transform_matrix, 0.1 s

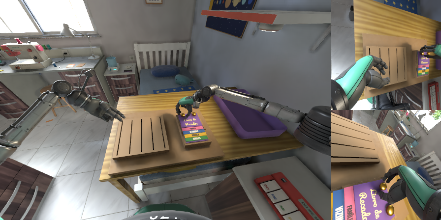R 564 -124 87, -1 0 -100, 60 80 -1, 34, tips 15 22 124, 24 72 125, 6 72 125, -10 40 66, -21 39 60. L 451 193 188, -38 -81 -45, -67 -9 73, 21, tips 11 -37 124, 21 -80 125, 4 -67 125, -10 -40 66, -22 -39 59. Base. Head -2 41. Camera 103 -2 557, 73 -2 -69, -3 -100 0
right matrix: -0.798 0.602 -0.011 0.564 0.602 0.798 0.002 -0.124 0.010 -0.005 -1.000 0.087; gripper: 0.034; thumb: 0.015 0.022 0.124; index: 0.024 0.072 0.125; middle: 0.006 0.072 0.125; ring: -0.010 0.040 0.066; little: -0.021 0.039 0.060
left matrix: 0.634 -0.675 -0.378 0.451 -0.582 -0.094 -0.808 0.193 0.509 0.732 -0.452 0.188; gripper: 0.021; thumb: 0.011 -0.037 0.124; index: 0.021 -0.080 0.125; middle: 0.004 -0.067 0.125; ring: -0.010 -0.040 0.066; little: -0.022 -0.039 0.059
base: 0.000 0.000 0.000
head: -0.030 0.711

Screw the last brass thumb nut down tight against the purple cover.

right matrix: -0.797 0.604 -0.012 0.566 0.604 0.797 0.001 -0.123 0.010 -0.006 -1.000 0.086; gripper: 0.026; thumb: 0.015 0.026 0.124; index: 0.024 0.067 0.125; middle: 0.006 0.067 0.125; little: -0.021 0.039 0.059
left matrix: 0.634 -0.674 -0.378 0.451 -0.582 -0.094 -0.808 0.193 0.509 0.732 -0.452 0.188; index: 0.020 -0.080 0.125; little: -0.021 -0.039 0.060
